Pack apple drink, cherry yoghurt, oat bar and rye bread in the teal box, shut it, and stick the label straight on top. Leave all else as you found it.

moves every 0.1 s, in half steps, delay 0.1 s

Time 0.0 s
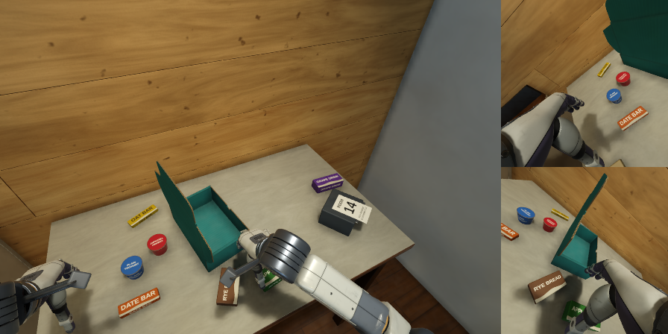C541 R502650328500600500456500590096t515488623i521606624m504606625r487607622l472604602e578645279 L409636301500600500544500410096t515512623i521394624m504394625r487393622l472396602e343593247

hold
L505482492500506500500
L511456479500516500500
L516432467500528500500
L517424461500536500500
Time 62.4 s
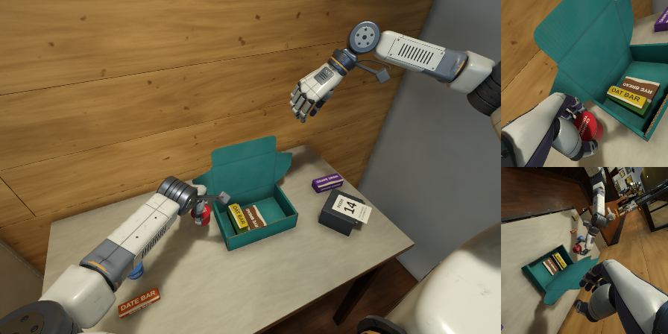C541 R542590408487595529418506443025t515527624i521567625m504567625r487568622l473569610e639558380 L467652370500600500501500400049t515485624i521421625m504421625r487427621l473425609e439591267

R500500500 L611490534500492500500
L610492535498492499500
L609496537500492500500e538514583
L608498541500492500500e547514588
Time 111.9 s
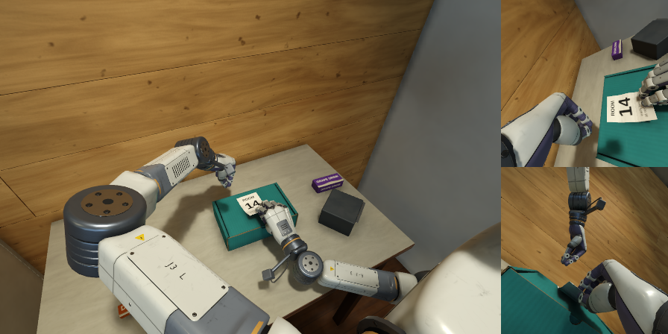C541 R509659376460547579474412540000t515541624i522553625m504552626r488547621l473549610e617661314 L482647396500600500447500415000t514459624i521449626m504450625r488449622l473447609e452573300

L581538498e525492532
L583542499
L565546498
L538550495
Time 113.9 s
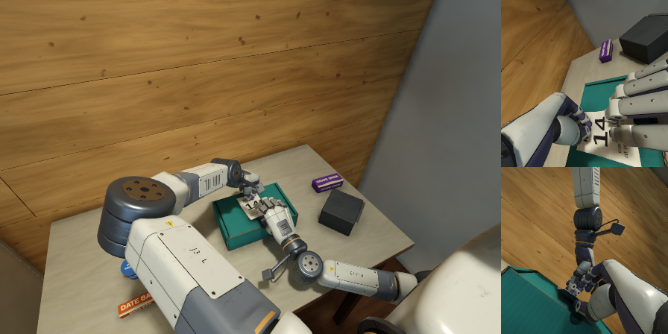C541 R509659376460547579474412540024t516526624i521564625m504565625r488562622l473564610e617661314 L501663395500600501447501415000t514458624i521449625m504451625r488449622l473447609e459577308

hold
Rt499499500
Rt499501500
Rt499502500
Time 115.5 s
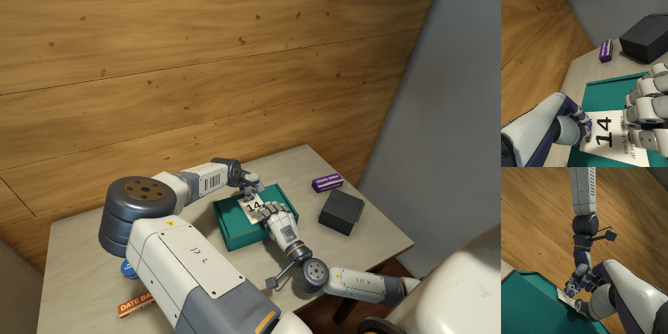C541 R511658371460547579474412540022t515529624i521565625m504565625r488566622l473568609e620661311 L501663395500600500447500415000t514457624i521449625m504451625r488449622l473447609e459577309

hold
R497502501
R496502502
R496502502
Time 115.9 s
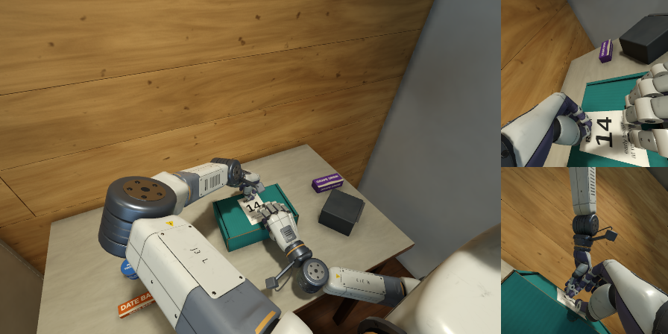C541 R511658371460547579474412540022t515529624i521565625m504565625r488566622l473568609e620661311 L501663395500600500447500415000t514457624i521449625m504451625r488449622l473447609e459577309

hold
hold
hold
R523494500498498499500t501501500r500497500l500497500
R545488504495496497500t501505499i500498500m500499500
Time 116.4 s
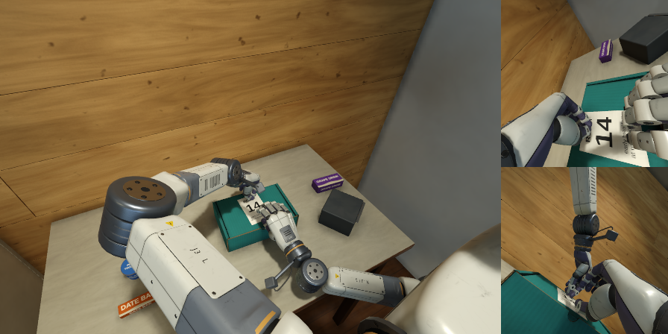C541 R511658371460547578474412540022t515529624i521565625m504565625r488566622l473568609e619661312 L501663395500600500447500415000t514457624i521449625m504451625r488449622l473447609e459577309

R548492518485492493500t500501500i500501500m501500500l500497500
R538496533477488488500t500504499i500498500m500499500
R530500542473484486500t500500501i500497501m500497501
R528500543472482485500t500501500i500499500m500499500
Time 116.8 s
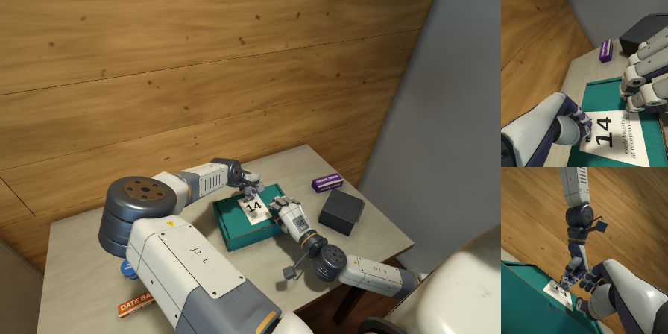C541 R521657376458561568464421549017t515532624i521564625m504564625r488563622l473565609e631661314 L501663395500600500447500415000t514457624i521449625m504451625r488449622l473447609e459577309

R525500544472482485500t500500501i500498500m500498500
R524502541472482485500
R518510532478486486500
R513516525483490489500m500499500
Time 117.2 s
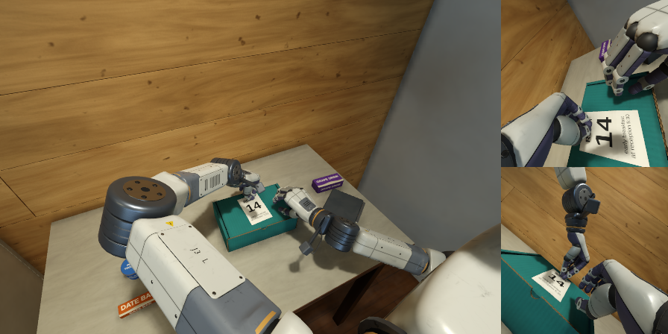C541 R525657382458574552451433556015t515532624i521562625m504563625r488563622l473564609e637657325 L501663395500600500447500415000t514457624i521449625m504451625r488449622l473447609e459577309

R506526513489494495500
R501528506
R500520500
Rt500499500
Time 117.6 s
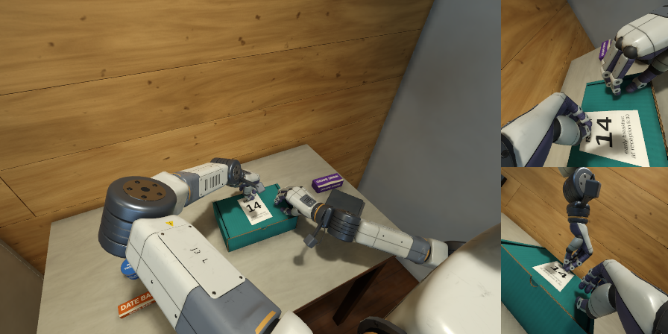C541 R527662384458579545447438559013t515534624i521562625m504562625r488563622l473564609e640654331 L501663395500600500447500415000t514457624i521449625m504451625r488449622l473447609e459577309

R499506502t500497500
Rt500496501
Rt500495501
L499508494
Rt500494501 L505506484
L510506473e498474496
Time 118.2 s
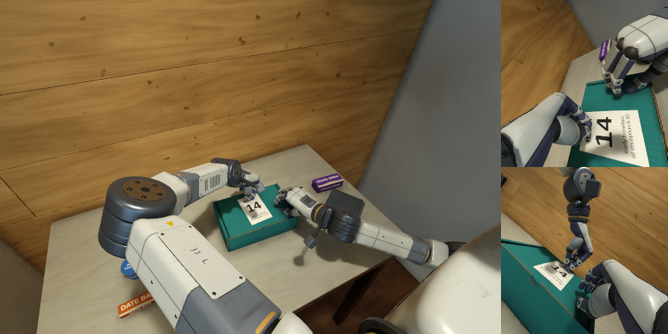C541 R527662384458579545447438559012t515535624i521562625m504562625r488563622l473564609e640654331 L501663395500600500447500415000t514457624i521449625m504451625r488449622l473447609e459577309

R499506502t500493502 L512506465e494474491
L514506462e490480486
Rt500493502 L514506459e488488485
L514506459e484496481
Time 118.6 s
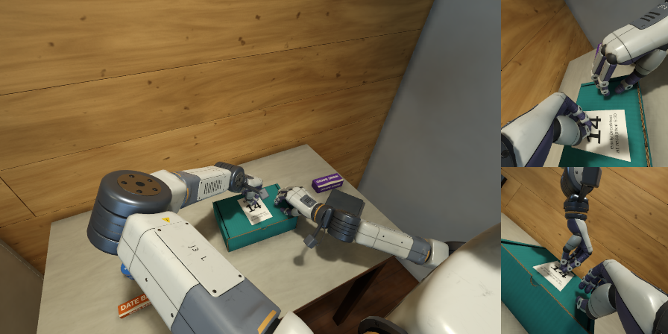C541 R527662384458579545447438558013t515534624i521562625m504562625r488563622l473564609e640654331 L504663389500600500447500415000t514457624i521449625m504451625r488449622l473447609e458572307

Rt499492502 L514506462e484500481
Rt499491502 L514504462e482510480
L514504462e480512476
L514504462e477520472
